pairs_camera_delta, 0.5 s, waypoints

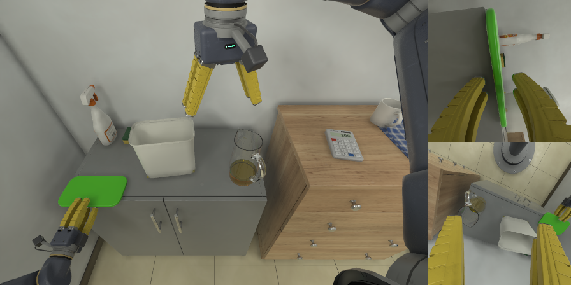R 17 -78 412, 0 71 71, -95 21 -21, 110. L -472 231 729, 0 -71 71, 0 -71 -71, 46. Camera 1487, 0 -70 -71

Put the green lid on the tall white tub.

L: position x=+0 y=-4 z=+3 grip=-40
